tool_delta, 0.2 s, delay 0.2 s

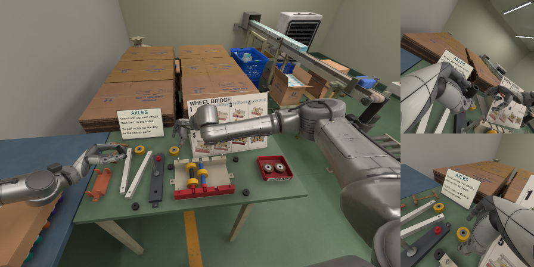R -110 538 519, -38 91 -19, -43 1 90, 38, tips 12 13 134, 16 89 136, 7 47 80, -11 43 71. L -299 472 388, 89 30 35, 37 0 -93, 12, tips 16 -36 134, 26 -63 135, 7 -65 135, -11 -47 60. Base. Camera 665, 0 69 72, 100 0 0

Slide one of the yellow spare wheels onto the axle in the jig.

R576560534503500491500t500500500i501500500m500500500r500500500 L500500500500500500489t494483494i498507498m499508497r500500500 B500500500
